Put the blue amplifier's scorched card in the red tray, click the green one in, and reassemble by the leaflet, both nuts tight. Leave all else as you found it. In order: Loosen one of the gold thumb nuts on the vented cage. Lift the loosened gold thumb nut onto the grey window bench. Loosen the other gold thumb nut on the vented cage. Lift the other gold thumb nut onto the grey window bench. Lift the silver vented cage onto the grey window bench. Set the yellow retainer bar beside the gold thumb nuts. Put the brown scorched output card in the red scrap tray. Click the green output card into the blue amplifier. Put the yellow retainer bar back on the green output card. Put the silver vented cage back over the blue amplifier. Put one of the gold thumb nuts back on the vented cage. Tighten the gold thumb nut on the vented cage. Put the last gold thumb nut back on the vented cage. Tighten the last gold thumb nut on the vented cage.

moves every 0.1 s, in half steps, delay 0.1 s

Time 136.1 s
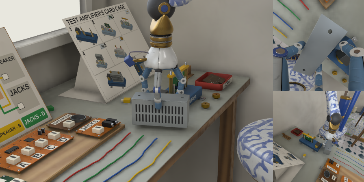C519 R514604544500600500521500598073t500457648i538524647m462524647e588506555

R501394502502486499500
R503390513500468500500e528488484
R509396529499452498500
R517426559499442498500
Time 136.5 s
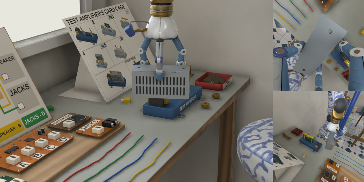C519 R514582545499600500510500600073t500457648i538524647m462523647e595503549

R523456585500438497500
R529482604502438499500
R530494609500440500500
R533500609500440500500e517508541
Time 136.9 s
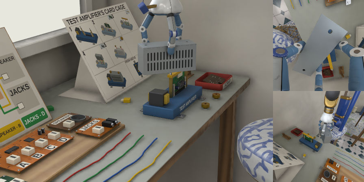C519 R518571561499600500467500594073t500457648i538524647m462523647e599502550

R532500607502440499500
R530502609502440499500
R529510601502440499500
R524544580502448499500
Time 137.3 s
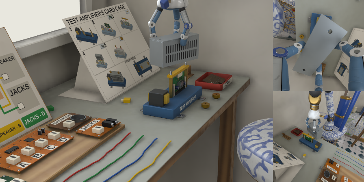C519 R525571584499600499430500572073t500457648i538524647m462523647e603504560

R515576551502458499500e509522553
R505588522500476500500e504520544
R501584504500490500500e499516530
R500566497
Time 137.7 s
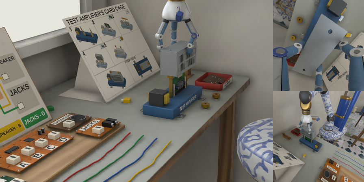C519 R528584596500600499412500547073t500457648i538524647m462523647e605508571

R499546498
R500528500
R502518499
R502508499
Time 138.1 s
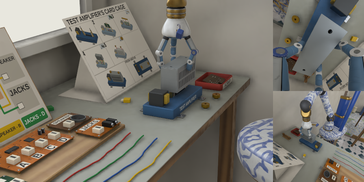C519 R528595596500600499411501546073t500457648i538524647m462523647e604510574

R500502500
hold
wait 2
R499502498
R499504498
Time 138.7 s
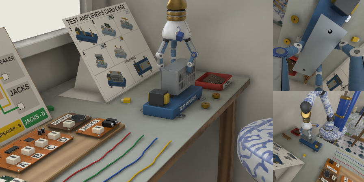C519 R528596596500600499412500547073t500457648i538524647m462523647e603511574

R499506498
R499508498
R500510500
R500512500
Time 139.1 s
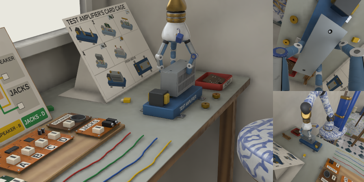C519 R528598596500600499412500547073t500457648i538524647m462523647e603511575

R502510499
R500510500
hold
R500498500
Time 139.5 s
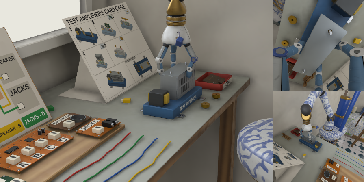C519 R528600595500600499412500547073t500456648i538524646m462523647e602511575

hold
hold
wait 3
Rt500493500i507504500m493504500
Rt500488500i508505500m492505500
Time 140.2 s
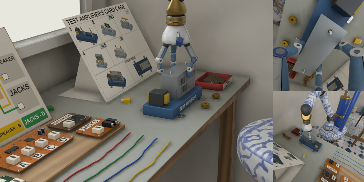C519 R528600596500600499412500547073t500456648i538524646m462523647e603511575

Rt500488500
Rt500488500i508504500m492504500
Rt500494499i505502500m495502500
Rt500499499i503500500m497501500
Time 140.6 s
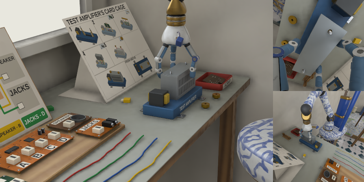C519 R528600595500600499412500547096t500442648i547529647m453528647e603511575

Rt500502499
Ri500499500m500499500
Rt500501500
hold
Rt500501500
hold
R500498500t500502500i498499500m502499500
R500482500t500507500i493496500m507496500
R504462502t500511500i490494500m510494500
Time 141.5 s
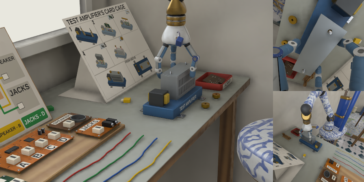C519 R528600595500600499412500547095t500445647i548528647m452528647e603511575

R521442503i490494499m510494499
R542436506t500509497i490494494m510494494
R573454511500502500500t500510492i490494490m511494490
R598484516t500511488i489494487m511494487e552470432
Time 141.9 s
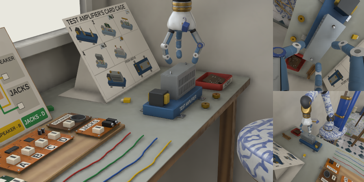C519 R534588597499600499412500547068t500457646i536521644m464520644e607507569

R607512516t500511489i490494491m510495491
R600532515t500510493i495497495m505498495
R576560511500500497500i497498499m503499499
R555584508i497499500m503498500
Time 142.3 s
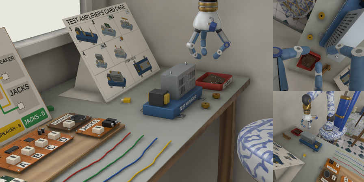C519 R554592600499600500412499547043t500471633i525515633m475515633e615502554

R534594505t500500501i498499499m502498499
R518588503t500495503i494496498m506496498
R506568500t500498500i499499500m501499500
R502548499t500502498
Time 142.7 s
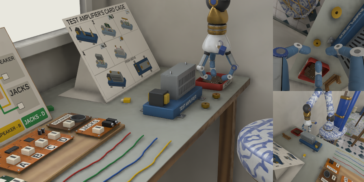C519 R561610601500600499412500547037t500470635i522512632m478512632e618504561

R502524499
R500508500
hold
hold
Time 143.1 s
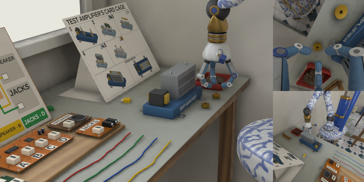C519 R561615601500600500412500547036t500473633i522513633m478513633e617506565

hold
hold
R502516496e503506513
R503532495
R502540496
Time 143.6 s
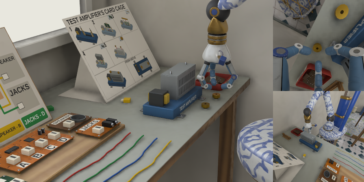C519 R561616601500600500412500547036t500473633i522513633m478513633e617506566

R500536497
R500526500
R500518500
R502510499
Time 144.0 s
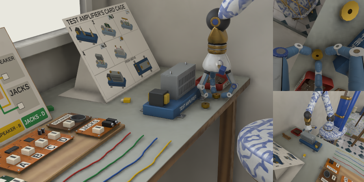C519 R561624600500600500412500548036t500473633i522513633m478513633e616508571

hold
hold
hold
R498500501500496500500t500505500i496498500m505497500
hold
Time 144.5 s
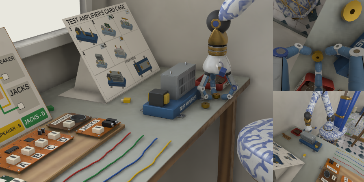C519 R561625600500600500412500548036t500473633i522513633m478513633e616509572

R500498500500496500500i495498500
R502498499500496500500t500503500i495498500m505497500
R500500500500494500500t500503500i496497500m505497500
R500500500500494500500t500503500i496497500m505497500
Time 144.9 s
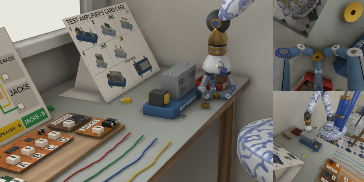C519 R561625600500600500411500545026t500478633i518511633m483510633e616509572

R500500500500496500500t500499500i496497500m500500499
R500498500500496500500t500501499i498499498m503498498
R500488500t500504497i495497495m506496495
R500474500i494497495m508496495
